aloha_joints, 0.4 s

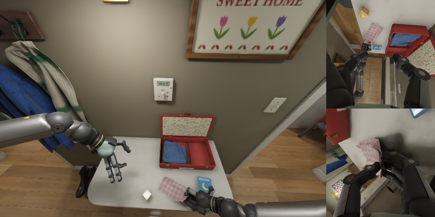R joints 46 61 -123 114 17 -9 -125, 306 -122 45, 32 67 -67, -54 -45 -71, 0, tips 0 -7 142, 23 7 145, 0 11 146, -23 9 145. L joints 111 75 -124 129 -48 16 -36, 391 203 292, 0 -57 -82, 100 0 0, 49, tips 0 34 145, 23 -103 129, 0 -32 147, -23 -102 129. Torso joints 887. Base. Camera 139 4 824, 77 4 -64, 5 -100 0
[1.932, 1.316, -2.170, 2.254, -0.834, 0.285, -0.625, 0.39, 0.000, 0.034, 0.145, 0.023, -0.103, 0.129, 0.000, -0.032, 0.147, -0.023, -0.102, 0.129, 0.809, 1.063, -2.143, 1.998, 0.292, -0.157, -2.174, 0.00, 0.000, -0.007, 0.142, 0.023, 0.007, 0.145, 0.000, 0.011, 0.146, -0.023, 0.009, 0.145, 0.887, 0.000, 0.000, 0.000]

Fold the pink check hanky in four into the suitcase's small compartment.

[1.932, 1.316, -2.170, 2.253, -0.834, 0.285, -0.626, 0.39, 0.000, 0.034, 0.145, 0.023, -0.103, 0.129, 0.000, -0.033, 0.147, -0.023, -0.103, 0.129, 0.874, 1.052, -2.110, 2.087, 0.164, -0.308, -2.051, 0.00, 0.000, -0.005, 0.141, 0.023, 0.007, 0.145, 0.000, 0.008, 0.145, -0.023, 0.009, 0.145, 0.887, 0.000, 0.000, 0.000]
